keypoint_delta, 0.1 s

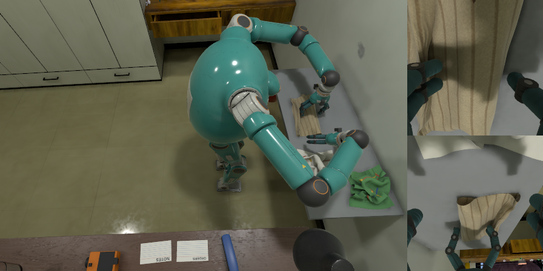R 511 929 546, -2 85 53, -100 -1 -2, 119, tips 0 -69 145, 12 67 147, -12 67 146. L 519 979 737, -1 100 -2, 100 1 -3, 72, tips 0 45 146, 12 -44 147, -12 -45 147. Base. Camera 1840, -4 85 53, 100 5 0

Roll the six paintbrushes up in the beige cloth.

R500500500496500500505500500t500500500i500500500m500500500 L500506500t500500500i500500500m500501499
